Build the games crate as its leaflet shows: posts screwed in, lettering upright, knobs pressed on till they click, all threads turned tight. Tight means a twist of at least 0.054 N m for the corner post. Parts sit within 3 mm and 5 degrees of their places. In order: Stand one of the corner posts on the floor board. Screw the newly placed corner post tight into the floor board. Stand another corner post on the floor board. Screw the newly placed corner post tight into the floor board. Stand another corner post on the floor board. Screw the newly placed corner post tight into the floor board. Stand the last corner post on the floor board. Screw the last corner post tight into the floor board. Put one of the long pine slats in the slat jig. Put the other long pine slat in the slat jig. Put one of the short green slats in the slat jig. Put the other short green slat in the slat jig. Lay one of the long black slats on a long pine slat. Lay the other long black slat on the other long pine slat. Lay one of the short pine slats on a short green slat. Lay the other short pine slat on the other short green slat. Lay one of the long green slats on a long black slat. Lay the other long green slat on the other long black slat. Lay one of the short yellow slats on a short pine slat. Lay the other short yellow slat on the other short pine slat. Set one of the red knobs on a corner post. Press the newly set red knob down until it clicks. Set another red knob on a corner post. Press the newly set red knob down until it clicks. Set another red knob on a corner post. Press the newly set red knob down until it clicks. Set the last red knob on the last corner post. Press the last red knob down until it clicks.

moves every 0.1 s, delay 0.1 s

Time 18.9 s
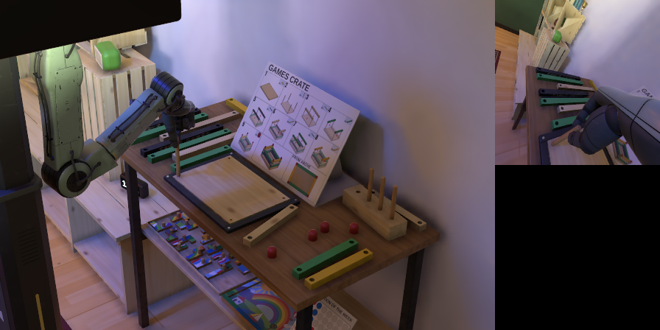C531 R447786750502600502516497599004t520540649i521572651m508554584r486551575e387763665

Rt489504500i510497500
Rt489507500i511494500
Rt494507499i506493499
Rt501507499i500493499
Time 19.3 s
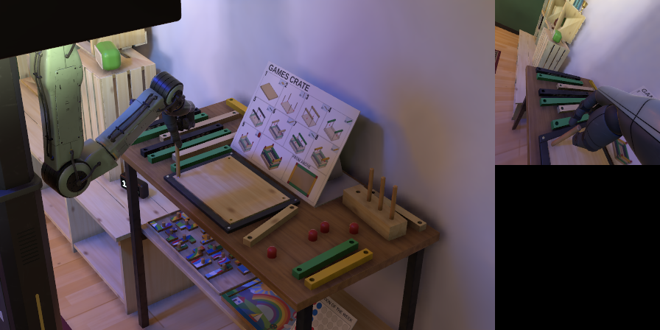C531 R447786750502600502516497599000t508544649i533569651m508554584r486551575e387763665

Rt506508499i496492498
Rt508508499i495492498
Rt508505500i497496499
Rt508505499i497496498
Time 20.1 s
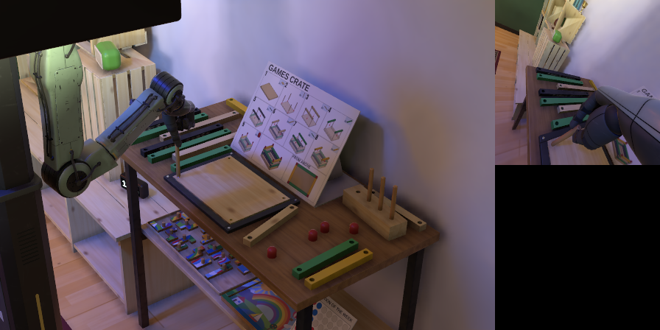C531 R447786750502600503516497599000t512546649i527567651m508554584r486551575e387763665

Rt510508497i497493497
Ri498492497
Rt507509497i499492497
Rt503499500i499502500
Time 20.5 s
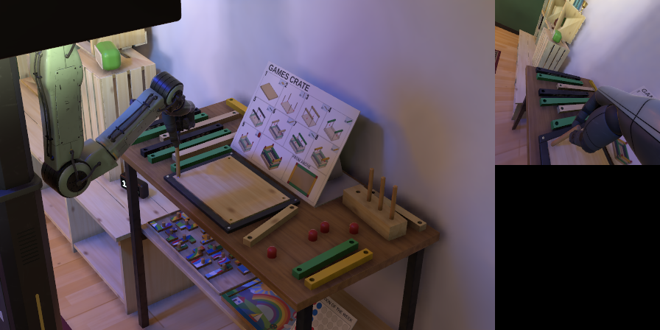C531 R447786750502600503516497599000t519543649i522569651m508554584r486551575e387763665

Rt502496500i499504500
Rt500496500i500504500
Rt495498500i504502500
R500502500t490502500i509499500
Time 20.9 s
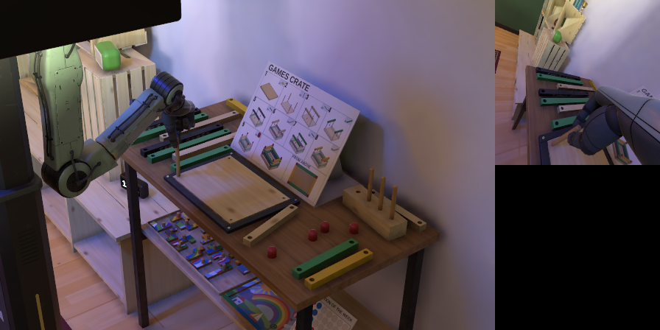C531 R447786750502600503516497599005t520540649i522573651m508554584r486551575e387763665

Rt488506500i511495500
Rt491507500i508493500
Rt498507499i503493499
Rt505508499i498492498
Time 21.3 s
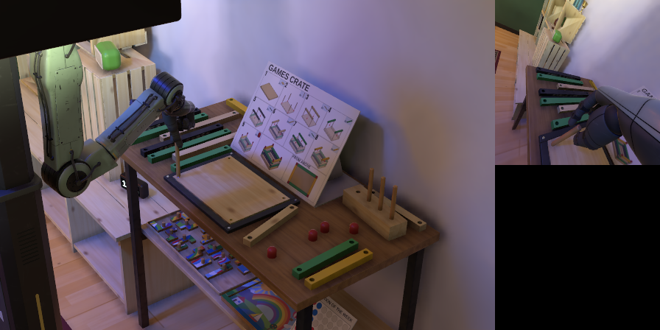C531 R447786750502600502516497599000t507545649i534568651m508554584r486551575e387763665

Rt508509499i495491498
Rt509505500i496495499
hold
Rt508504499i497496498
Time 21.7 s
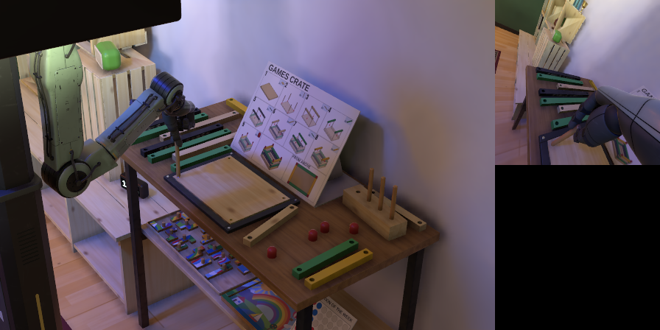C531 R447786750502600503516497599000t510548649i530564651m508554584r486551575e387763665

Rt509505498
Rt510505498i496496498
Rt510506497i496495497
Rt510507497i496494497
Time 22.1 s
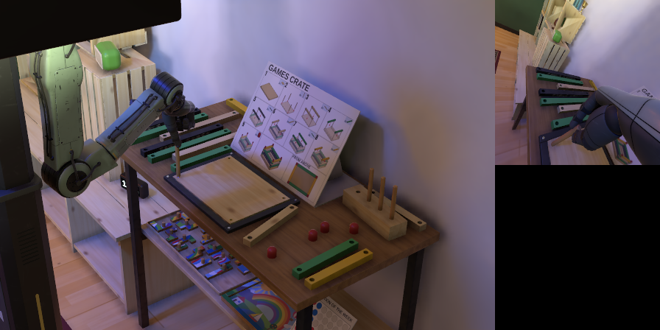C531 R447786750502600503516497599000t513545649i527567651m508554584r486551575e387763665

Rt509508497i496493497
hold
Rt503500500i498501500
Rt502497500i500503500
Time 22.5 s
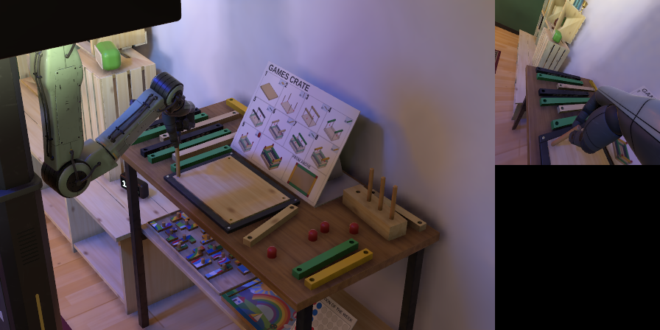C531 R447786750502600503516497599000t519543648i521569651m508554584r486551575e387763665

Rt502496500i500504500
Rt498497500i502503500
Rt492500500i507500500
Rt488504500i511496500
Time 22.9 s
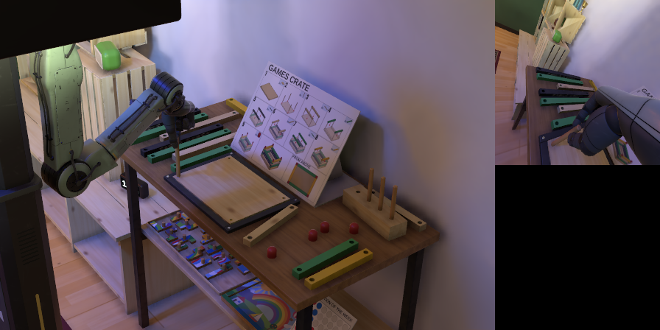C531 R447786750502600503516497599005t519539649i523573651m508554584r486551575e387763665

Rt489507500i510494500
Rt495508500i505494500
Rt502508499i499493498
Rt507509499i495491498
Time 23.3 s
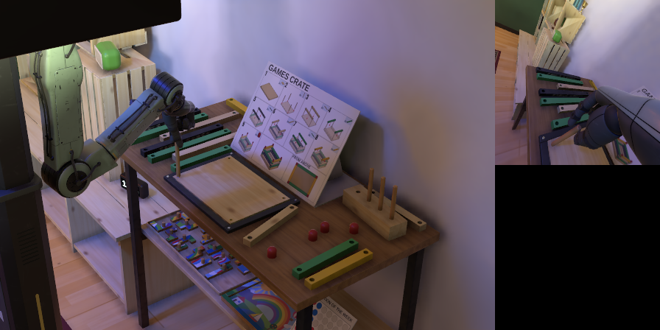C531 R447786750502600502516497599000t507547649i534567651m508554584r486551575e387763665

Rt508508499i495492498
Rt508505499i497496499
Ri498496498
Rt509504499i497496498
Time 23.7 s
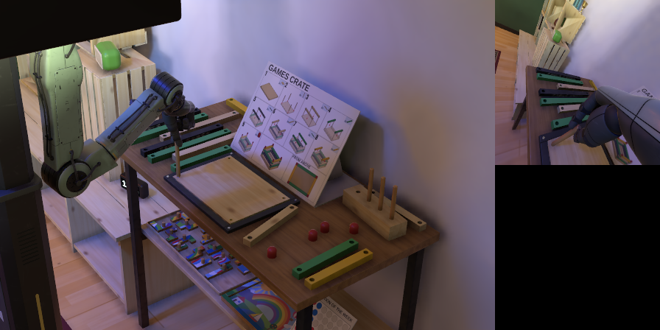C531 R447786750502600503516497599000t510548649i530564651m508554584r486551575e387763665

Rt510505499
Rt510506498i496495498
Rt510507497i496494497
Rt510508497i496493497
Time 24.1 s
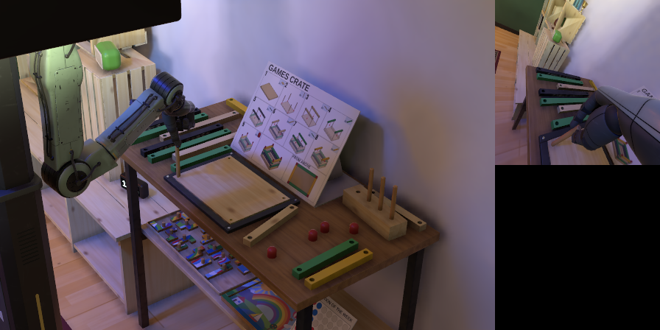C531 R447786750502600503516497599000t513545649i526567651m508554584r486551575e387763665

hold
Rt508509497
Rt503498500i499502500
Rt502496500i499505500
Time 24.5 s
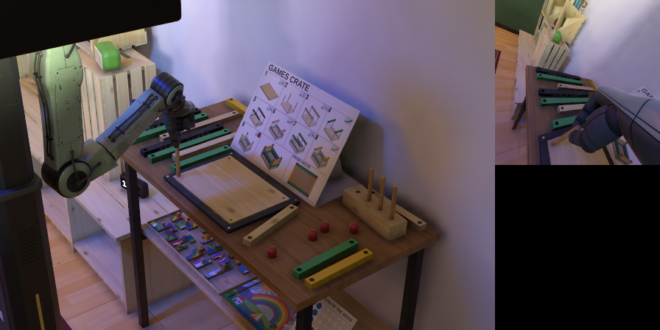C531 R447786750502600503516497599000t519543649i522569651m508554584r486551575e387763665

Rt500496500i501504500
Rt494499500i505502500
Rt490503500i510498500
Rt488506500i511494500
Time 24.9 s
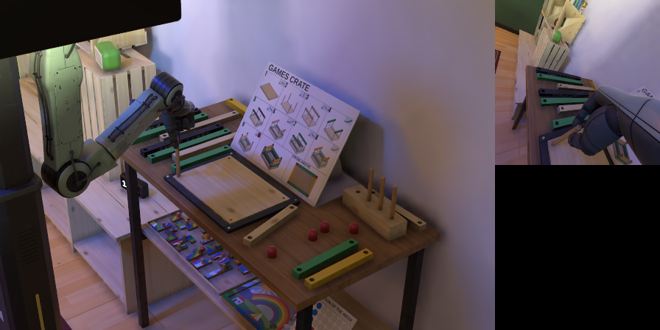C531 R447786750502600502516497599005t517540649i525573651m508554584r486551575e387763665

Rt492507499i507493499
Rt499507499i501493499
Rt505508499i496492498
Rt508509499i495491498
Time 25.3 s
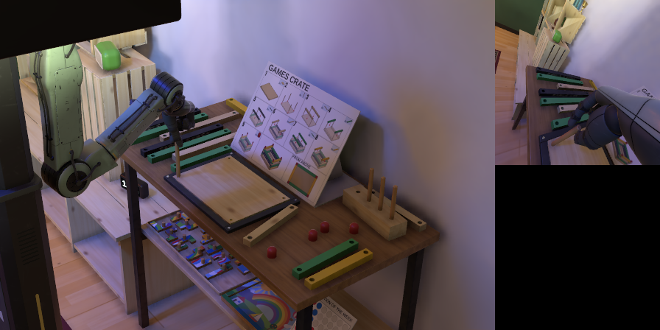C531 R447786750502600502516497599000t508547648i533565650m508554584r486551575e387763665

Rt508505500i496495499
Ri497496499
Rt509504499
Ri497496498
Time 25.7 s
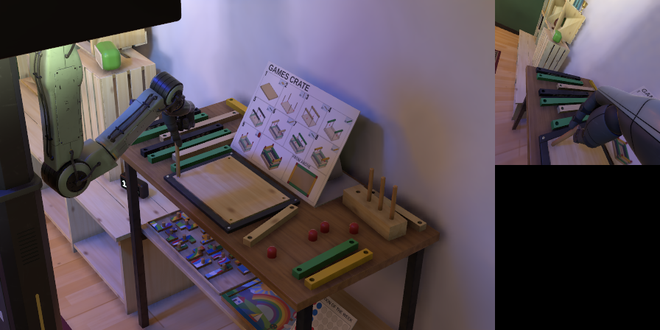C531 R447786750502600503516497599000t510547649i529565651m508554584r486551575e387763665

Rt510506498i496496497
Rt510506497i496495497
Rt510507497i497494497
Rt509508497i498492497
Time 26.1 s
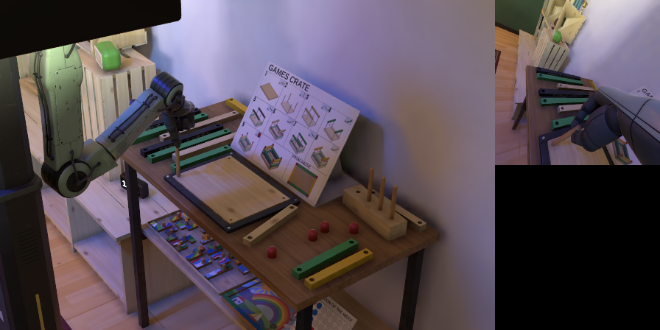C531 R447786750502600502516497599000t515544648i525568650m508554584r486551575e387763665

Ri499492498
Rt503499500i498501500
Rt502496500i499504500
Rt501496500
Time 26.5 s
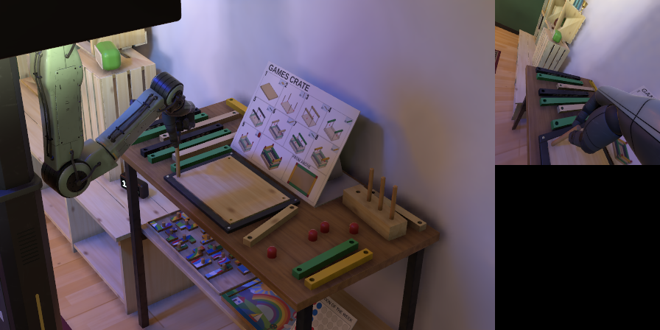C531 R447786750502600503516497599001t520542649i521570651m508554584r486551575e387763665

Rt497498500i503502500
Rt491501500i508499500
Rt488505500i511496500
Rt490507500i510494500
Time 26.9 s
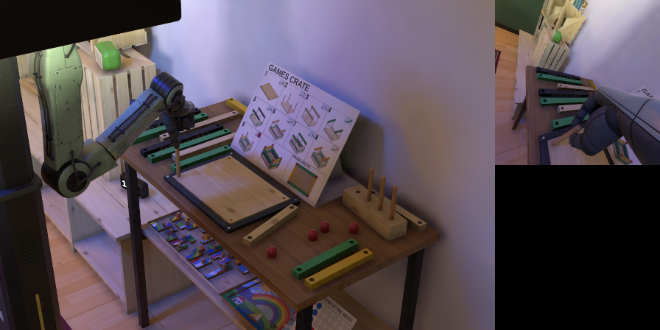C531 R447786750502600502516497599004t514540649i527572651m508554584r486551575e387763665

Rt497507499i504494499
Rt503508499i498492498
Rt508509499i495491498
Rt508506500i495494499
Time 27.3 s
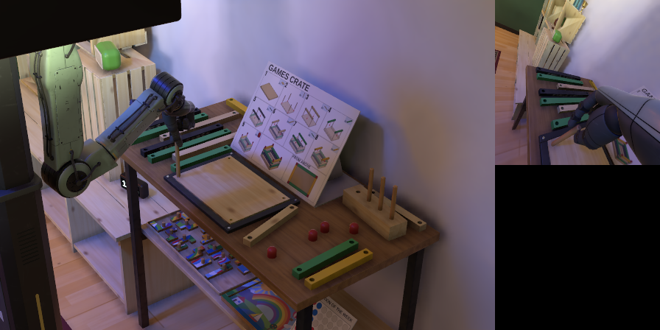C531 R447786750502600502516497599000t509548648i532564650m508554584r486551575e387763665

Rt508505500i497496499
Rt508505499i497496498
Rt509505498i497496498
Rt510505498i497496498
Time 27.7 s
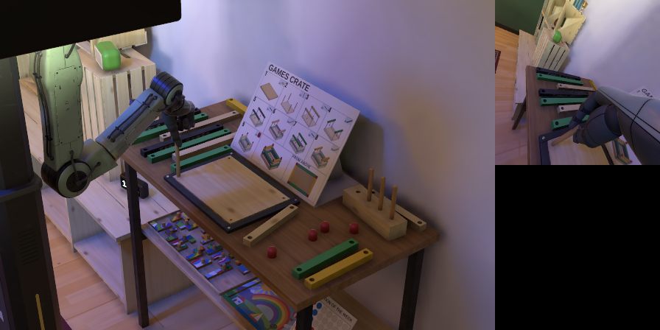C531 R447786750502600503516497599000t510547649i529565650m508554584r486551575e387763665

Rt510506498i496495498
Rt509507497i496494497
Rt509508497i496493497
Rt508509497
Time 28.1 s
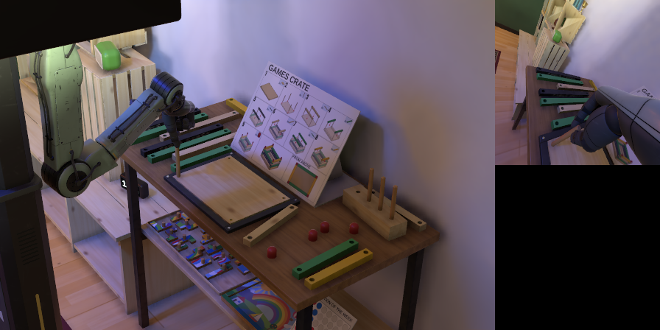C531 R447786750502600503516497599000t516544649i524569651m508554584r486551575e387763665

Rt504500500i499500500
Rt502498500i500503500
Rt502496500i500504500
Rt499497500i502503500
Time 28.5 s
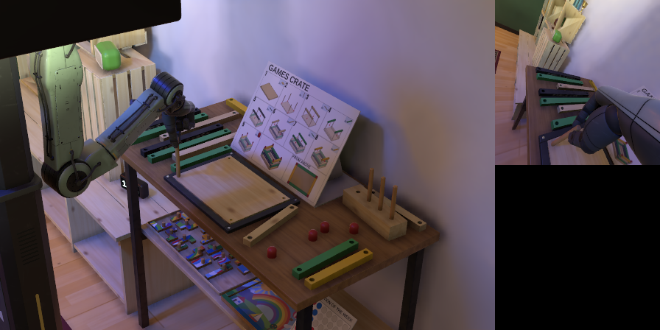C531 R447786750502600503516497599002t520542649i521571651m508554584r486551575e387763665

Rt493499500i506501500
Rt489504500i510497500
Rt488507500i510494500
Rt494507499i506493499
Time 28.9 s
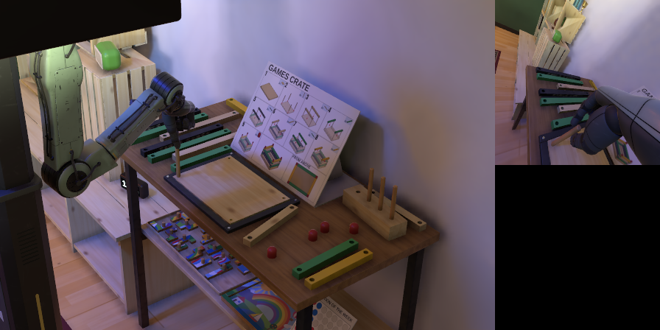C531 R447786750502600502516497599002t512541649i530571651m508554584r486551575e387763665

Rt501508499i500493499
Rt506508499i496492498
Rt508508499i495492498
Rt508505500i497496499
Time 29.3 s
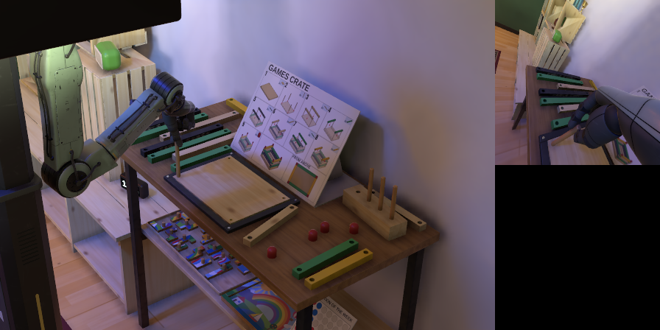C531 R447786750502600502516497599000t509548648i531564650m508554584r486551575e387763665

Ri497496499
Rt508504499i497496498
Rt509505498i496496498
Rt510506498
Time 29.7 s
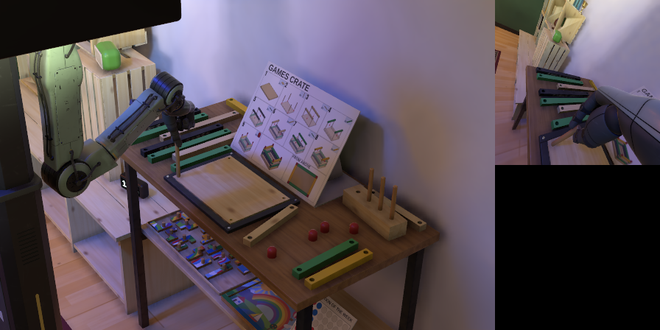C531 R447786750502600503516497599000t511547649i528566651m508554584r486551575e387763665

Rt510506497i496494497
Rt510508497
Ri497492497
Rt507509498
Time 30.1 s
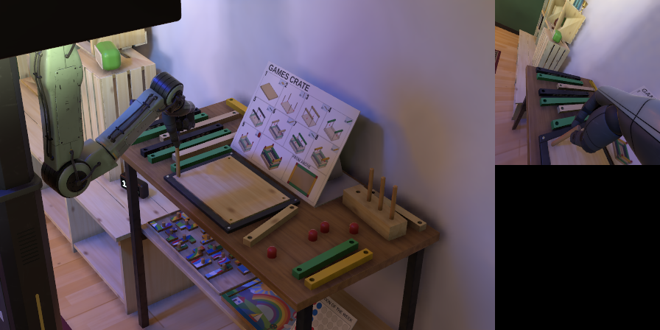C531 R447786750502600502516497599000t517544648i523569651m508554584r486551575e387763665

Rt503499500i499502500
Rt502496500i500504500
Rt501496500
Rt496498500i504502500
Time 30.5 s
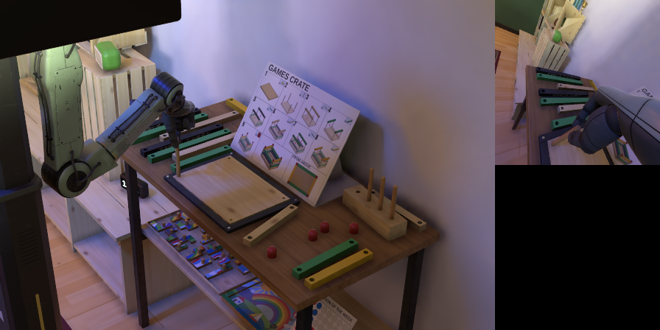C531 R447786750502600503516497599003t520541649i521572651m508554584r486551575e387763665

Rt490502500i509499500
Rt488506500i511495500
Rt491507500i508493500
Rt498507499i503493499
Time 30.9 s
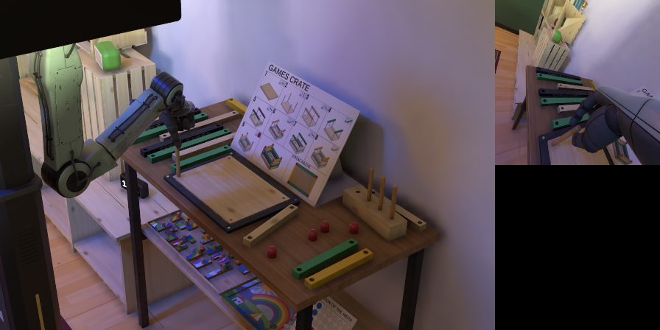C531 R447786750502600502516497599000t509543649i532570651m508554584r486551575e387763665

Rt504508499i497492498
Rt508509499i495491498
Rt508505500i496495499
Rt508505499
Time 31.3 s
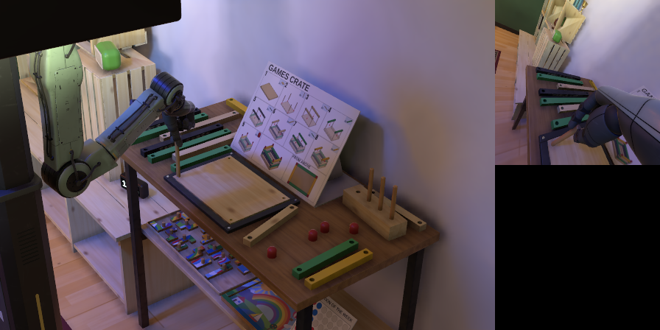C531 R447786750502600503516497599000t509549649i531563650m508554584r486551575e387763665

Ri497496498
Rt509505499i497496498
Rt510505498i496496498
Rt511506497i496495497
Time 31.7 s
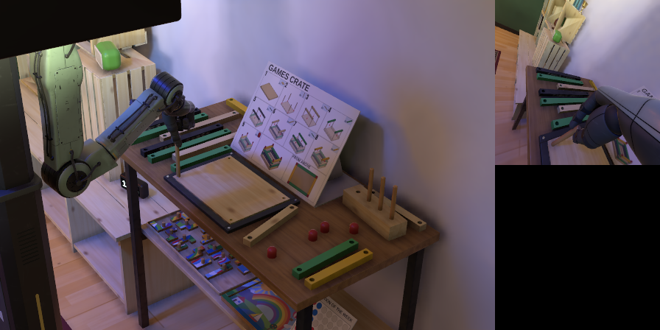C531 R447786750502600503516497599000t511546649i528566651m508554584r486551575e387763665

Rt510507497i496494497
Rt509508497i497493497
R500501500t508509497
Rt504500500i499501500
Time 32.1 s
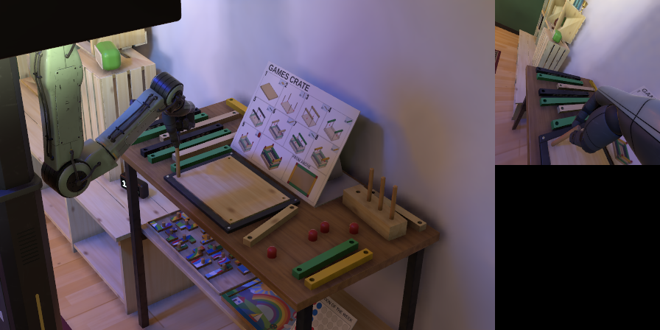C531 R447786750502600502516497599000t518543649i522569650m508554584r486551575e387763665

Rt502497500i499503500
Rt501496500i499504500
Rt497497500i502503500
Rt492500500i507500500
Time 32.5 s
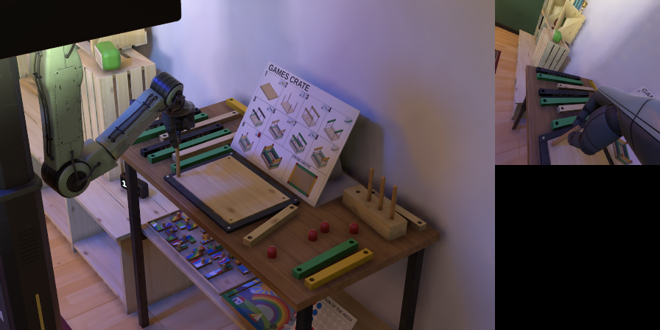C531 R447786750502600503516497599004t520540649i521572650m508554584r486551575e387763665

Rt488504500i511496500
Rt489507500i510494500
Rt495508499i505494499
Rt502508499i499493499
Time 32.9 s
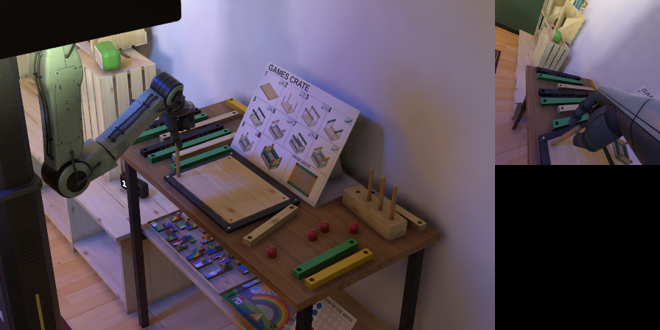C531 R447786750502600502516497599000t507544649i533568651m508554584r486551575e387763665

Rt508509499i496491498
Rt508508499i495492498
Rt508505500i497496499
Rt508504499i497496498
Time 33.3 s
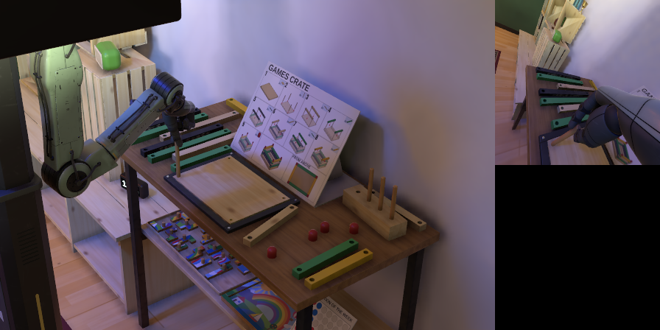C531 R447786750502600503516497599000t509549648i530564650m508554584r486551575e387763665

Rt509504499i497496498
Rt510505498i497496498
Rt510506498i496495498
Rt510507498
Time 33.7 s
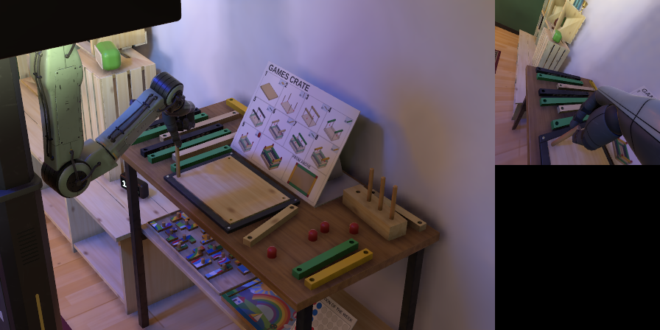C531 R447786750502600502516497599000t512546649i527567651m508554584r486551575e387763665

Rt509508497i496493497
Rt509509497
hold
Rt503498500i499502500
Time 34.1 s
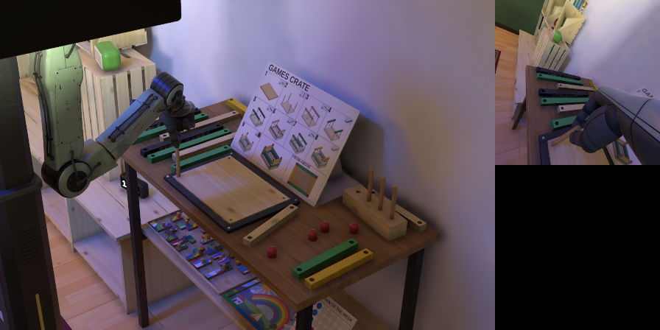C531 R447786750502600502516497599000t518543649i522569651m508554584r486551575e387763665

Rt502496500i499505500
Rt500496500i501504500
Rt495499500i505502500
Rt490503500i510498500
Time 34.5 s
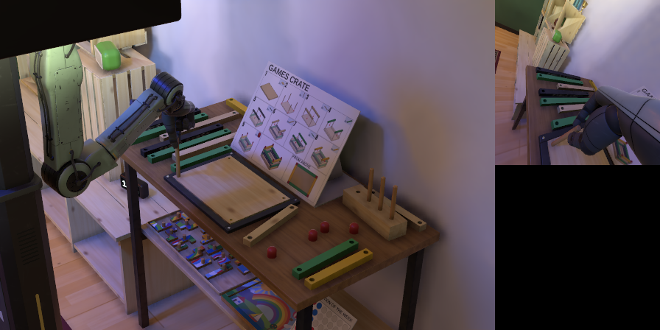C531 R447786750502600503516497599005t520540649i522573651m508554584r486551575e387763665

Rt488506500i511494500
Rt492507500i507493500
Rt499507499i501493499
Rt506508499i497492498
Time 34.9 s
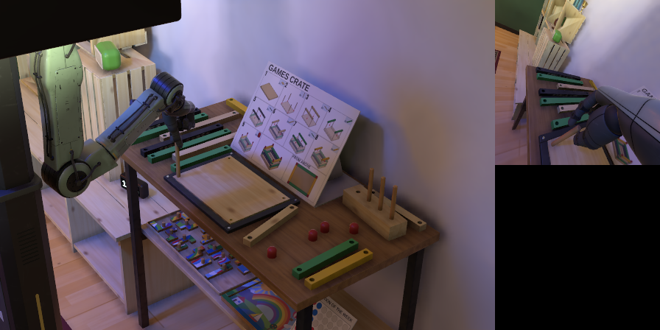C531 R447786750502600502516497599000t507546649i534567651m508554584r486551575e387763665

Rt508509499i495491498
Rt508505500i496495499
Rt508505499
R500502500i498496498
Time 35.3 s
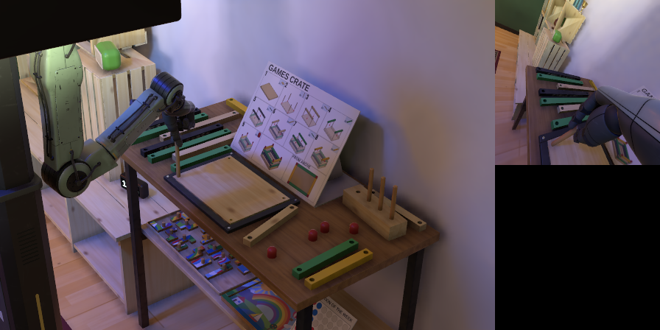C531 R447786750502600503516497599000t510548649i530564651m508554584r486551575e387763665

Rt509505498i497496497
Rt510506498i496496497
Rt511506498i496495498
Ri496494498
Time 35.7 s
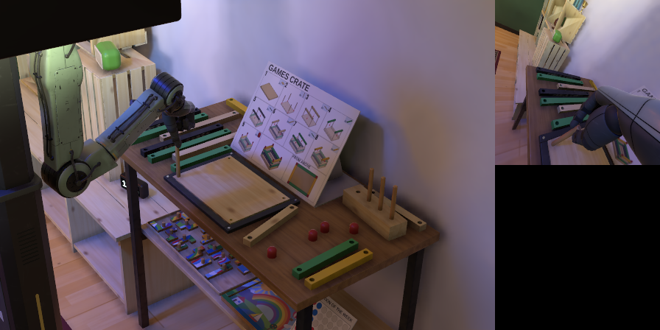C531 R447786750502600503516497599000t513545649i526567650m508554584r486551575e387763665

Rt509508497
Rt508509497
Rt504499500i499501500
Rt502496500i498504500
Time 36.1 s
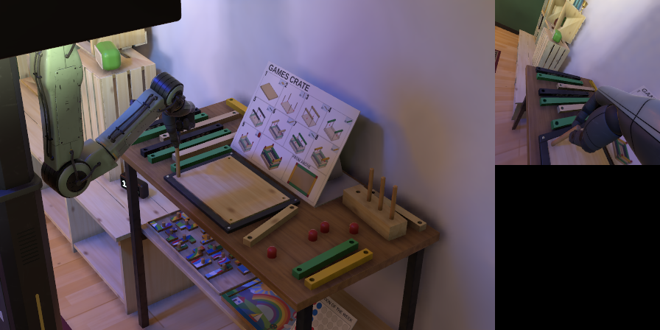C531 R447786750502600503516497599000t519543649i522569651m508554584r486551575e387763665

Ri499504499
Rt497498499i503502499
Rt491501500i508499500
Rt488505500i511496501
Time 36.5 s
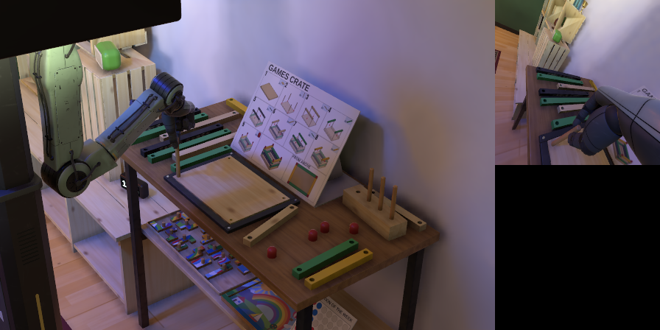C531 R447786750502600502516497599004t518540648i523573650m508554584r486551575e387763665

Rt490507500i510494500
Rt496507499i504493499
Rt503508499i498492498
Rt508508499i495491498
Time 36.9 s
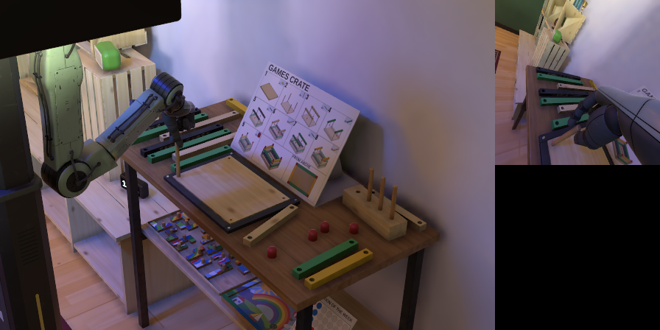C531 R447786750502600502516497599000t507547648i534566650m508554584r486551575e387763665

Rt509505500i496495499
Ri497496499
Rt508504499i497496498
Rt509505499i497496498
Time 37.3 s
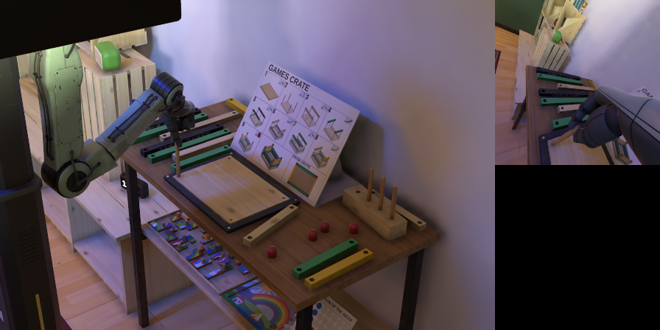C531 R447786750502600503516497599000t510548649i530564650m508554584r486551575e387763665

Rt509505498i496496498
Rt510506498i496495498
Rt510507497i496494497
Rt509508497i496493497
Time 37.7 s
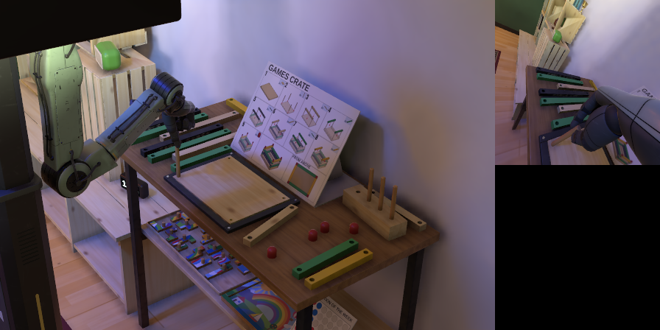C531 R447786750502600503516497599000t514544649i525568651m508554584r486551575e387763665

Rt508509497i498492497
Rt504500500i499500500
Rt502498500i500503500
Rt502496500i500504500
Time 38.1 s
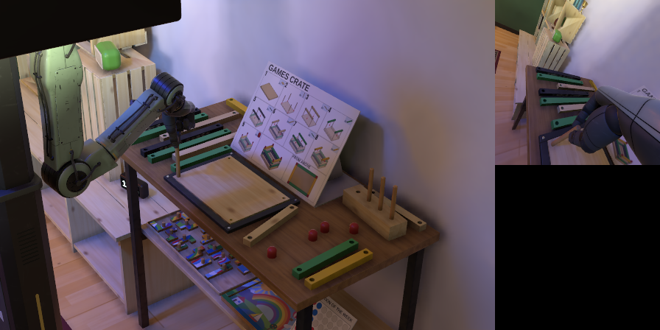C531 R447786750502600503516497599001t519543649i521570651m508554584r486551575e387763665

Rt499497500i502503500
Rt493499500i506501500
Rt489503500i510497500
Rt488507500i510494500
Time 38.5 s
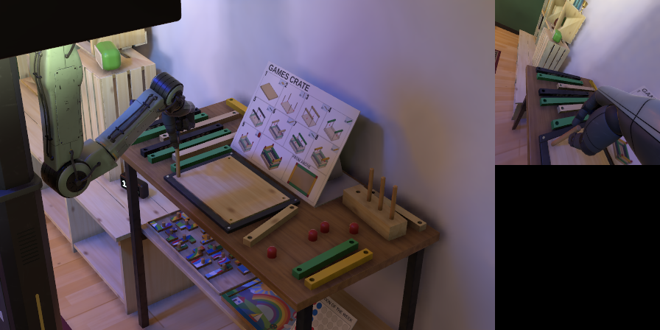C531 R447786750502600502516497599005t516540649i526573651m508554584r486551575e387763665

Rt493507499i506493499
Rt500508499i500493499
Rt507508499i496492498
Rt508508499i495491498
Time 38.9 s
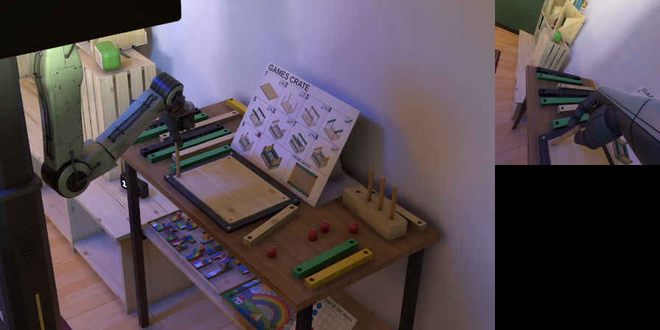C531 R447786750502600502516497599000t508548648i533565650m508554584r486551575e387763665

Rt508505500i497495499
Rt508504499i497496498
Rt509504499i497496498
Ri496496498
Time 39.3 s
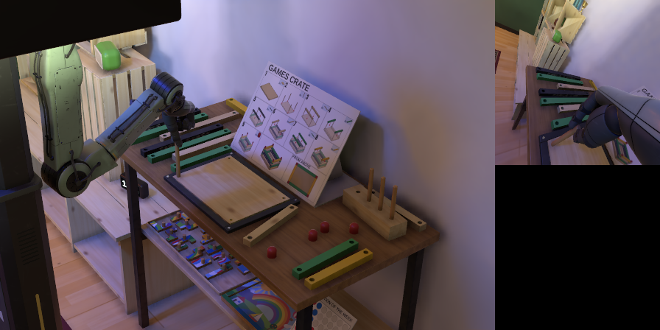C531 R447786750502600503516497599000t510547649i529565650m508554584r486551575e387763665

Rt510506498i496495498
Rt510507498i496494498
Rt510508497i497493497
Rt509508497i498492497
